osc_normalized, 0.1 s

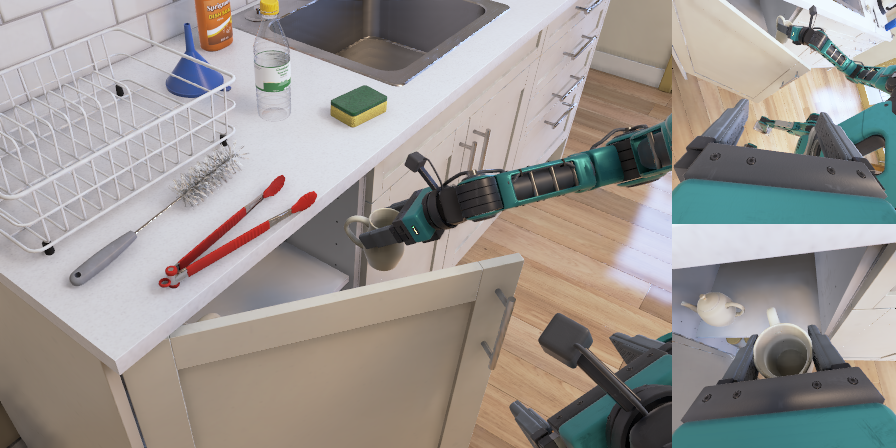R 407 -477 807, 63 -46 -63, -59 -81 0, 65. L 358 57 1090, -10 -75 -66, -87 -26 43, 94. Camera 615 339 1539, -12 -75 -65, -99 14 2

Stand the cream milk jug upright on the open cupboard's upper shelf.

[-0.002, 0.001, -0.056, 0.000, 0.000, 0.000, -0.02, -0.002, 0.001, -0.057, 0.000, 0.000, 0.000, -1.00]
